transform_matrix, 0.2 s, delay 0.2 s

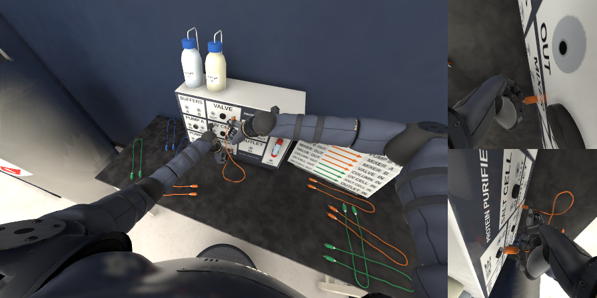R 591 91 324, 55 81 -17, -5 -17 -98, 0, tips 18 38 106, 24 51 108, 7 45 63, -10 43 56, -22 42 51. L 612 66 91, 33 -80 -51, 8 -52 85, 0, tips 13 -40 104, 19 -53 108, 7 -45 64, -10 -43 57, -22 -41 52. Base. Head 11 52. Camera 120 15 762, 61 12 -78, 19 -98 0
right matrix: 0.831 -0.052 0.554 0.591 -0.554 -0.171 0.815 0.091 0.052 -0.984 -0.171 0.324; gripper: 0.000; thumb: 0.018 0.038 0.106; index: 0.024 0.051 0.108; middle: 0.007 0.045 0.063; ring: -0.010 0.043 0.056; little: -0.022 0.042 0.051
left matrix: 0.942 0.076 0.328 0.612 0.319 -0.515 -0.796 0.066 0.108 0.854 -0.509 0.091; gripper: 0.000; thumb: 0.013 -0.040 0.104; index: 0.019 -0.053 0.108; middle: 0.007 -0.045 0.064; ring: -0.010 -0.043 0.057; little: -0.022 -0.041 0.052
base: 0.000 0.000 0.000
head: 0.191 0.900

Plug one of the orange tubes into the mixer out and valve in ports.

right matrix: 0.831 -0.055 0.554 0.594 -0.554 -0.170 0.815 0.091 0.050 -0.984 -0.172 0.322; thumb: 0.018 0.046 0.102; index: 0.021 0.044 0.103; middle: 0.007 0.045 0.064; ring: -0.010 0.042 0.056
left matrix: 0.942 0.068 0.329 0.607 0.316 -0.513 -0.798 0.067 0.114 0.856 -0.505 0.092; thumb: 0.018 -0.046 0.102; index: 0.020 -0.044 0.103; little: -0.022 -0.042 0.051
base: 0.001 0.000 -0.001
